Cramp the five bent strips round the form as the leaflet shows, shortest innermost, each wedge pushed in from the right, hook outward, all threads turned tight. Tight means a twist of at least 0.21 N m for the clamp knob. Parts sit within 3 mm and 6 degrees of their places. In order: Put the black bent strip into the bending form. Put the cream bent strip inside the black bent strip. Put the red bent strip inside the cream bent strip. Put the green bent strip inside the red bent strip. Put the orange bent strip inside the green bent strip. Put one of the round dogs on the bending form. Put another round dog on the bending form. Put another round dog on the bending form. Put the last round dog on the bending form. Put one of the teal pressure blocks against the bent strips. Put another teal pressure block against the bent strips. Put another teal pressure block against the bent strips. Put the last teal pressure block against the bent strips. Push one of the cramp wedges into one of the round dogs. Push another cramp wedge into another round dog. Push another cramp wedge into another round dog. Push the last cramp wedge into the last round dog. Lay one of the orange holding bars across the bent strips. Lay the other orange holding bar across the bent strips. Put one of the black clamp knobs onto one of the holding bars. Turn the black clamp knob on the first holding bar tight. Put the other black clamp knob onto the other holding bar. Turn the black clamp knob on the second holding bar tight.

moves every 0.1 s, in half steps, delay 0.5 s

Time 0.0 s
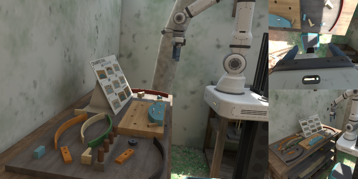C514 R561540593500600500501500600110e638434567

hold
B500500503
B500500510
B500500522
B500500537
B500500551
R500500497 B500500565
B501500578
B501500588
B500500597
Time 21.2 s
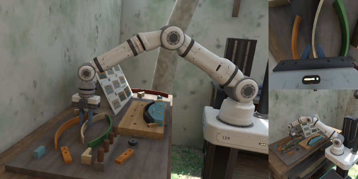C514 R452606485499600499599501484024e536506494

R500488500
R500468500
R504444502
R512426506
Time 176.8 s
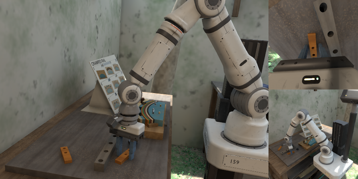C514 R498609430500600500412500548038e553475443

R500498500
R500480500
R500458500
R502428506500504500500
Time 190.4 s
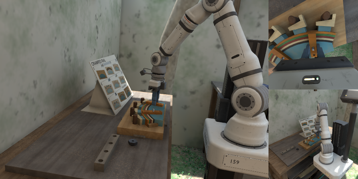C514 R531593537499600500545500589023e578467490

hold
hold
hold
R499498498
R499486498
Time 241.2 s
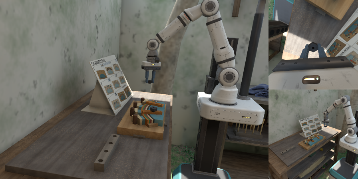C514 R528579601500600501410500457030e600463591

R498500363497442500500
R498506370497462500500
R498514393498480501500
R498524418
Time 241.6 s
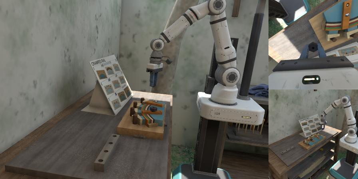C514 R530578572500600500452500412030e604461581

R496530452
R497530480499500498500
R499518496
R500506500
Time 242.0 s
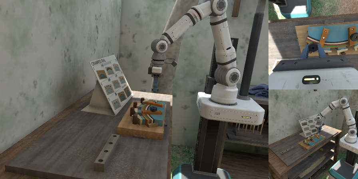C514 R531578545500600500487500401030e602463572

hold
hold
R505508496
R508516494
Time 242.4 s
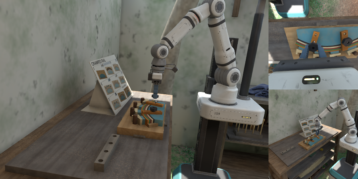C514 R530584536500600500488500401030e597465566

R506520495
R503520498
R502514499
R500506500
hold
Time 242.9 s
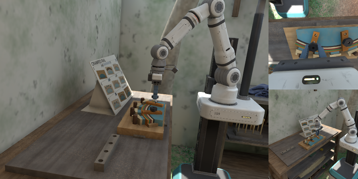C514 R531585536500600500488500401030e597466565

hold
R500502500500546500500
R500502500500592500500
R500502500500612500500
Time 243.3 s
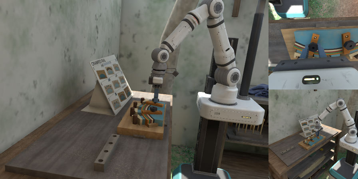C514 R531589536500600500488500401030e595467564

R500502500500614500500
R500502500500616500500
R500502500500616500500
R500502500500616500500
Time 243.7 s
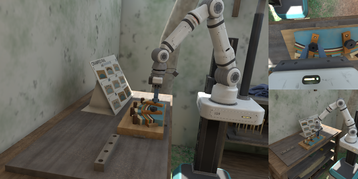C514 R531589536500600500477500403030e595467564

R500502500500614500500
R500502500500614500500
R500502500500616500500
R500502500500616500500
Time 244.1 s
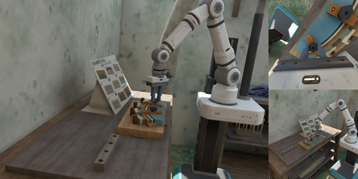C514 R531589536500600500413500451030e595467564

R500502500500614500500
R500502500500614500500
R500502500500616500500
R500502500500616500500
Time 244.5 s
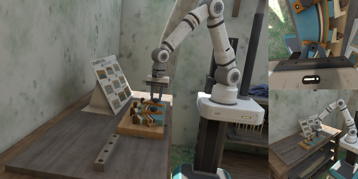C514 R531589536500600500405500531030e595467564

R500502500500616500500
R500502500500614500500
R500502500500614500500
R500502500500616500500
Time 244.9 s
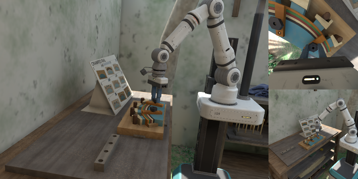C514 R531589536500600500458500591030e595467564

R500502500500616500500
R500502500500616500500
R500502500500614500500
R500502500500614500500
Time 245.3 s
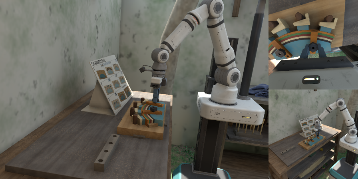C514 R531589536500600500539500592030e595467564

R500502500500616500500
R500502500500616500500
R500502500500608500500
R500502500500568500500
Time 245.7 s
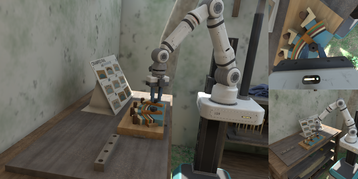C514 R531589536500600500595500533030e595467564

R500502500500528500500
hold
hold
R500502500500500500513
